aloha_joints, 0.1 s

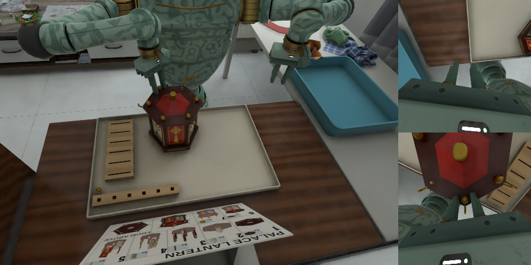R joints 110 49 -79 142 -119 110 19, 369 -149 195, 14 11 -98, 63 -78 0, 27. L joints 126 58 -92 119 151 -123 84, 438 255 248, 0 0 -100, -35 -94 -1, 27. Torso joints 216. Base. Camera 954 -164 721, -57 17 -80, 20 98 7
[2.199, 1.019, -1.606, 2.085, 2.632, -2.144, 1.473, 0.24, 1.916, 0.859, -1.387, 2.474, -2.085, 1.914, 0.329, 0.25, 0.216, 0.000, 0.000, 0.000]

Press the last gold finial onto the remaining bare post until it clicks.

[2.199, 1.019, -1.606, 2.086, 2.631, -2.144, 1.473, 0.24, 1.973, 0.850, -1.341, 2.446, -2.016, 1.958, 0.301, 0.25, 0.216, 0.000, 0.000, 0.000]
